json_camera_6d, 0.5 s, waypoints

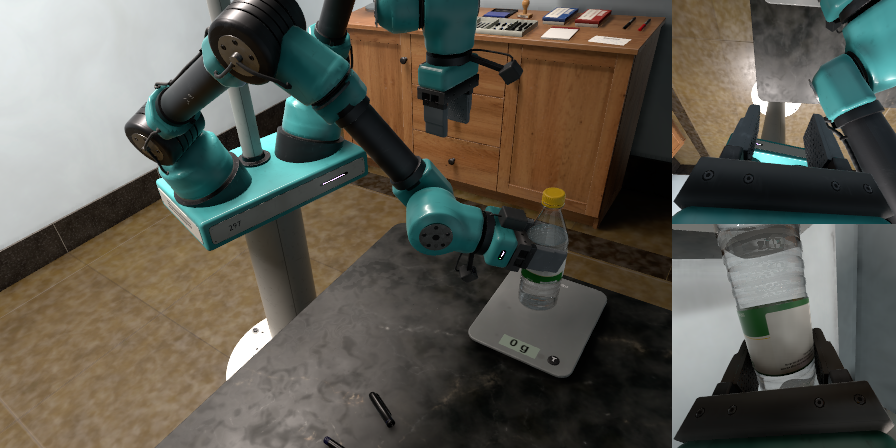R 336 37 810, 98 21 7, 7 -57 82, 57. L 187 -173 857, 11 81 57, -71 47 -53, 52. Camera 688, -11 -81 -57
{"right": {"position": [0.336, 0.037, 0.810], "rotation": [-0.209, 0.792, 0.574, 0.067, -0.574, 0.816], "gripper": 0.057}, "left": {"position": [0.187, -0.173, 0.857], "rotation": [0.695, 0.350, -0.628, -0.710, 0.468, -0.526], "gripper": 0.052}}

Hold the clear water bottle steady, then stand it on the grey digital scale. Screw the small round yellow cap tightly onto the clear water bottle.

{"right": {"position": [0.348, 0.044, 0.817], "rotation": [-0.209, 0.792, 0.574, 0.068, -0.574, 0.816], "gripper": 0.051}, "left": {"position": [0.187, -0.172, 0.857], "rotation": [0.695, 0.350, -0.628, -0.710, 0.468, -0.526], "gripper": 0.052}}
